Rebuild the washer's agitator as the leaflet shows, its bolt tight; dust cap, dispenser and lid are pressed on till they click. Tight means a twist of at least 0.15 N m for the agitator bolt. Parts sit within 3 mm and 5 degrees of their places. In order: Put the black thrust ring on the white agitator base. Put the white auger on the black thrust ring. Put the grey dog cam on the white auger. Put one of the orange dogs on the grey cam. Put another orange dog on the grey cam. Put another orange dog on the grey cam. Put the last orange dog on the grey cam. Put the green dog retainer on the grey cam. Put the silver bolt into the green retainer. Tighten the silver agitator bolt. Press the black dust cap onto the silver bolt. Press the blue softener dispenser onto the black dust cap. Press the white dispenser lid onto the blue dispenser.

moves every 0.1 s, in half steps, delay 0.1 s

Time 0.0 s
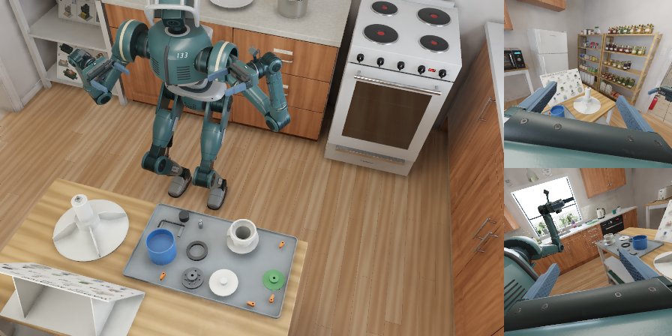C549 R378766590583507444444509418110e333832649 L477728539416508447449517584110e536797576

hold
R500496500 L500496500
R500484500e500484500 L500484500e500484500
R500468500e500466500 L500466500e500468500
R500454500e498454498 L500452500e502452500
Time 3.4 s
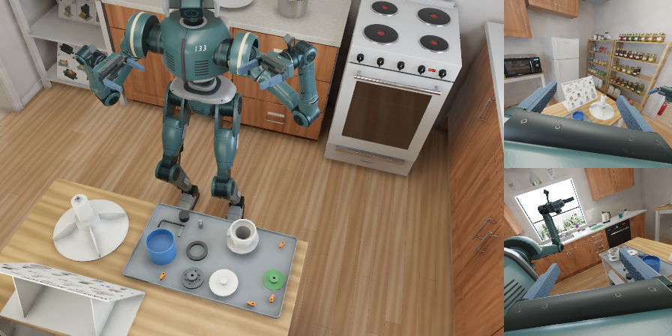C549 R405741558586507450449509414110e356807614 L507703514419508442443517581110e563772555

B525538511
B526540512
B526541513
B527541513
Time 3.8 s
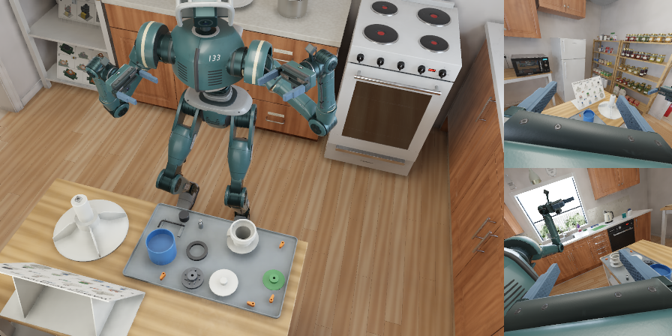C549 R420741542588507453453509412110e370807596 L524703500421508439440517579110e579772543

B527541512
B527541512
B526541512
B526540513
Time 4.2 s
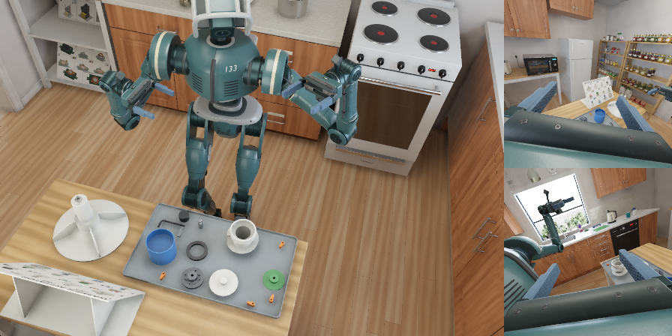C549 R437741525590507456456509411110e385807577 L542703487424508436438517576110e596772533

B526539512
B525538512
B524537511
B523536511
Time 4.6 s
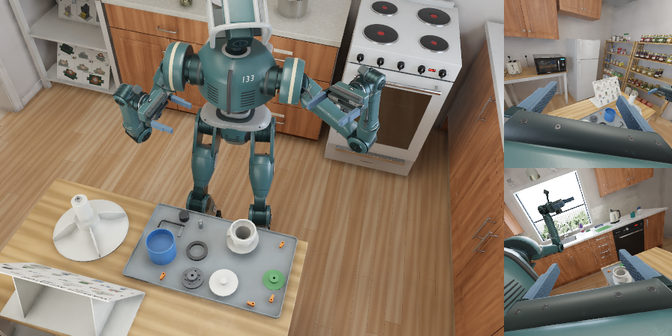C549 R454741510591507459459509409110e400807560 L560703476426508433435517574110e612772523

B522533510
B521531510
B519529509
B517527508
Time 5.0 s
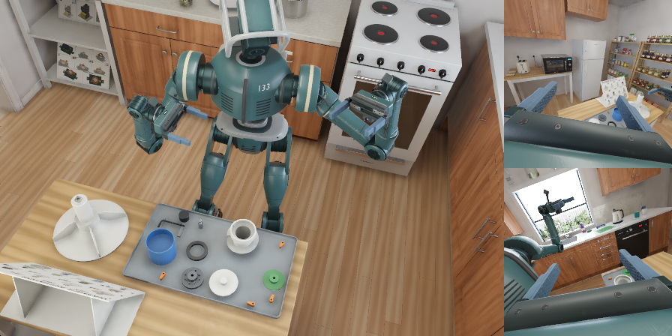C549 R468741498592507462462509408110e412807547 L575703467428508431433517572110e625772515

B516525507
B515522507
B513519506
B510515505
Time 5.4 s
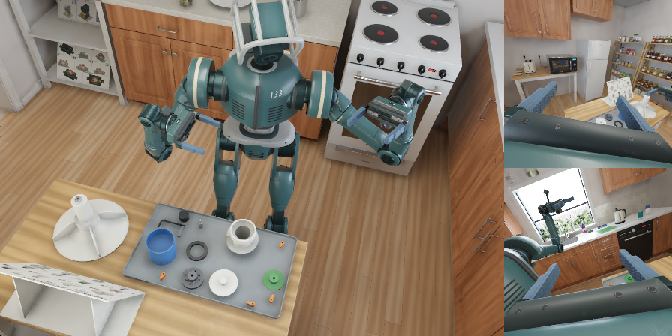C549 R478741489593507464463509407110e421807537 L586703461429508430432517571110e635772510

B508512503
B506509503
B504506502
hold
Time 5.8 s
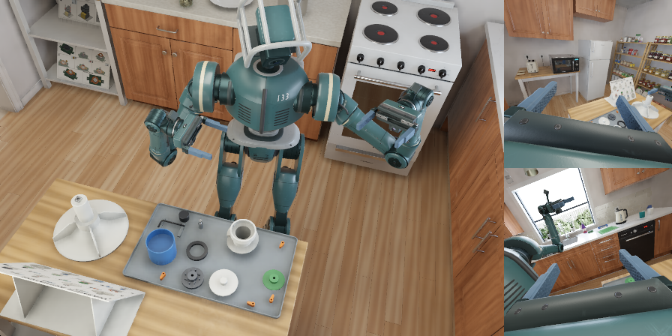C549 R482741486593507465464509407110e425807533 L591703458430508429431517570110e639772508

hold
hold
hold
hold
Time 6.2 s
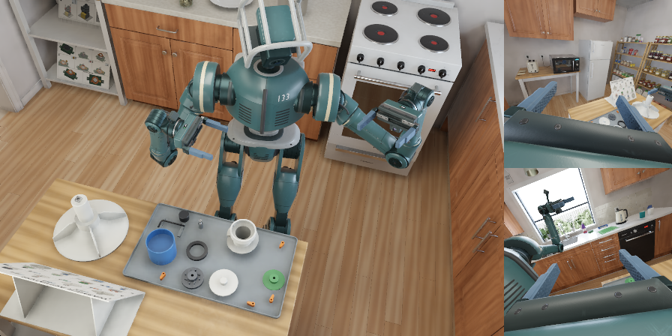C549 R482741486593507465464509407110e425807533 L590703458430508429431517570110e639772508

R500502498
R501508492504502503500
R505524476513508508500
R507544461522514517500
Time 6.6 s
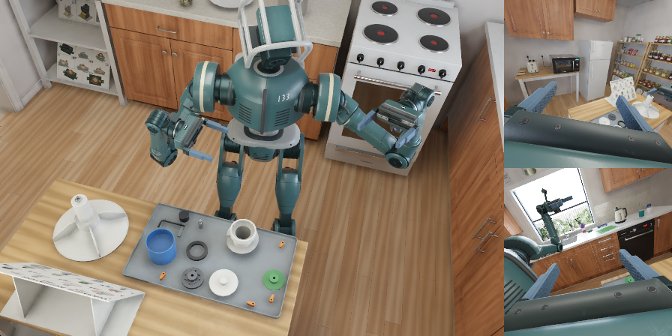C549 R483743484592511463462512408110e424806533 L590703458430508429431517570110e639772508

R503568444529522524500e457474508
R497590433535530529500e446466513
R485608429538536533500e443460517
R471622432535542539500e443454517
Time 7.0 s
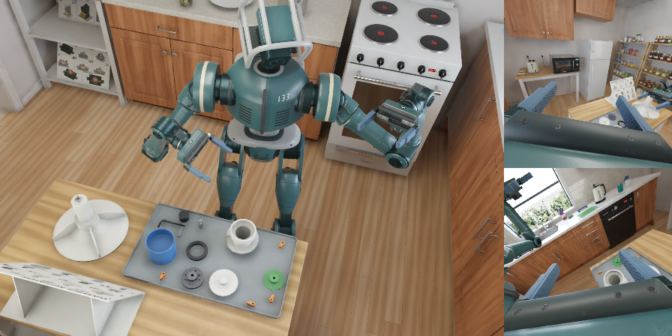C549 R482760470579538452441523422110e415800535 L590703458430508429431517570110e639772508

R454630439533544543500e441452518
R438630449527546542500e445450519
R426620462521544539500e451450522
R425602474515538536500e457452521
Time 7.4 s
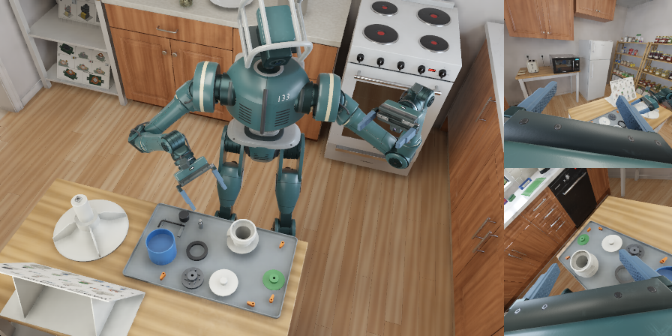C549 R471787459546567442415515450110e403790539 L591703458430508429431517570110e639772508

R429582485510532532500e465458518
R442558492505524525500e476470513
R462536497504514517500e487484506
R480516499e494492503
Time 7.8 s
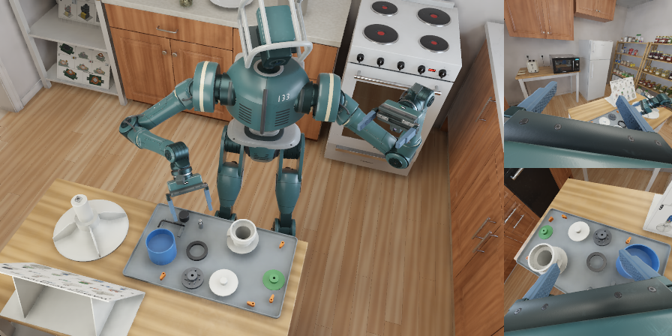C549 R459800457522576439406501466110e398783542 L590703458430508429431517570110e639772508

Re498496502
hold
hold
R502524498496500499476
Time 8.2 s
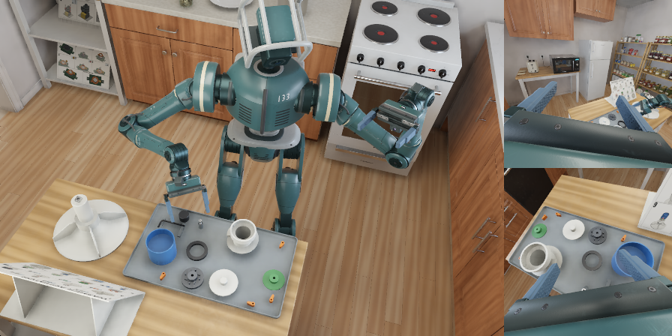C549 R458800457521577440406500467110e398783542 L591703458430508429431517570110e639772508

R504552499494500497500
R504580499494502497500
R506594497492502497500
R506604499492500497500
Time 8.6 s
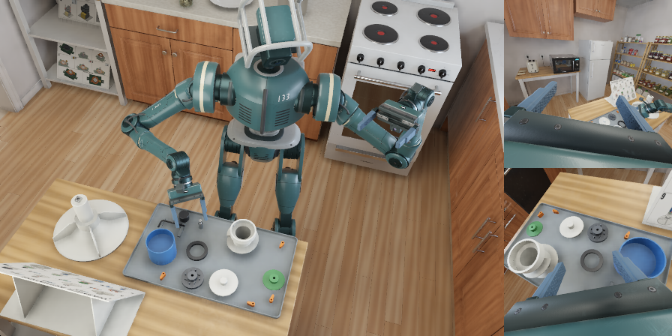C549 R459815456522574436405500468086e400788549 L590703458430508429431517570110e639772508

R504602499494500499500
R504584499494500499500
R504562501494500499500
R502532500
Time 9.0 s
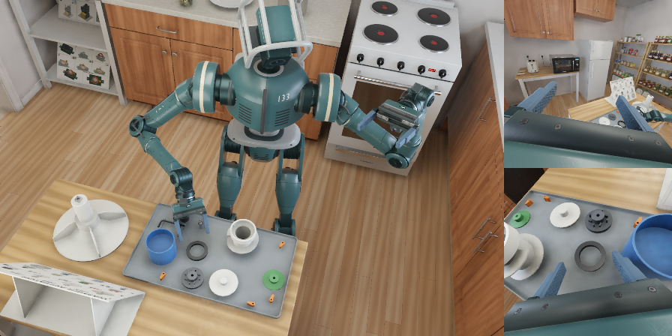C549 R460833455523570433405500468086e405794555 L591703458430508429431517570110e639772508

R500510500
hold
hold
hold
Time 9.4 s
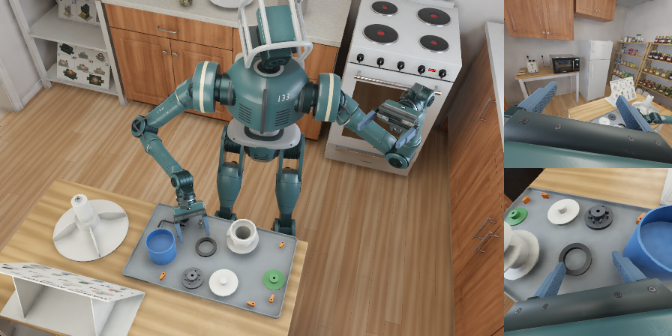C549 R460834455523570432405500468086e405795555 L591703458430508429431517570110e639772508

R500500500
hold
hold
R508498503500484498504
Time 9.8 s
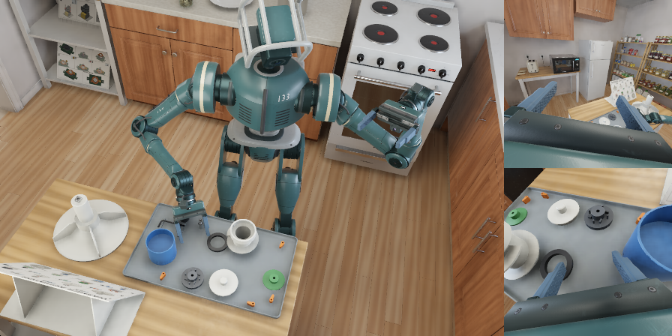C549 R460834455523570433405500468086e405795555 L591703458430508429431517570110e639772508

R518494504500466498500
R529494508500448500500
R539498513500436500500
R542500516500430500500
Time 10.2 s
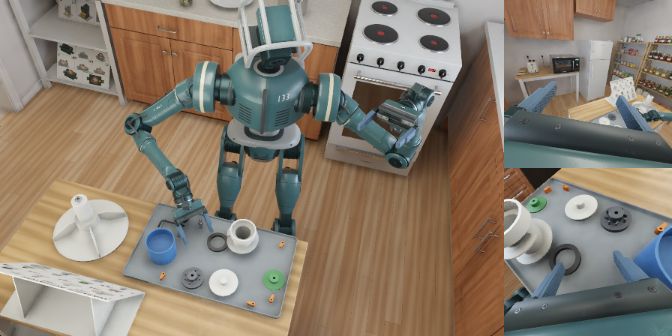C549 R466834457544570444422500438090e399786549 L591703458430508429431517570110e639772508

R540502515500432500500
R534504515500444500500
R528504514500458500500
R517502508500476500500
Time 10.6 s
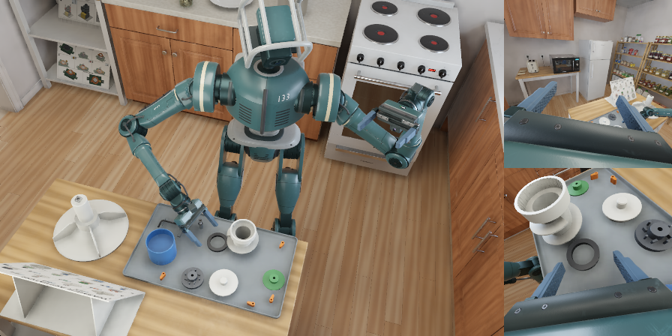C549 R473834460562571466453500412090e399784541 L590703458430508429431517570110e639772508

hold
hold
hold
R510512497
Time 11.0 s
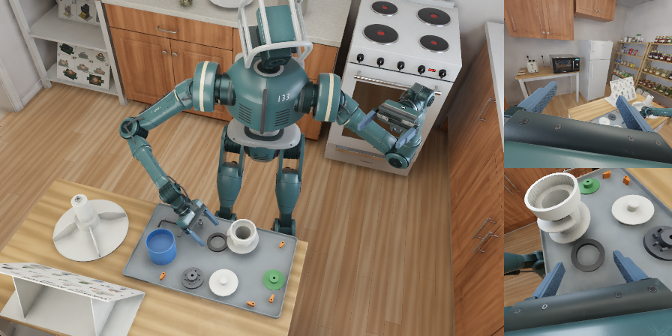C549 R474834460564571469456499410090e399784541 L590703458430508429431517570110e639772508

R521522495502500498500
R525526493
R523526491
R521524491
